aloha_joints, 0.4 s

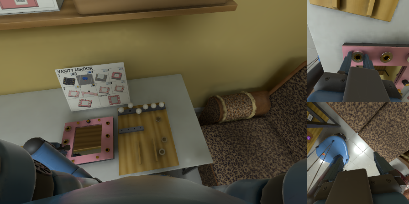R joints 99 -8 117 0 -109 -76, 31 -511 116, 0 0 -100, -40 -92 0, 94. L joints 61 -3 101 0 -96 32, 246 518 55, 2 2 -100, 100 5 2, 37. Torso joints 771. Base. Camera 100 3 884, 54 3 -84, 5 -100 0
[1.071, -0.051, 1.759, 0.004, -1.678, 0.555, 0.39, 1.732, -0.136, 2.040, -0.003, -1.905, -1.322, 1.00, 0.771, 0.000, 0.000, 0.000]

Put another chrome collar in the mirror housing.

[1.073, -0.032, 1.733, 0.003, -1.704, 0.553, 0.00, 1.733, -0.137, 2.042, -0.002, -1.906, -1.322, 1.00, 0.772, 0.000, 0.000, 0.000]
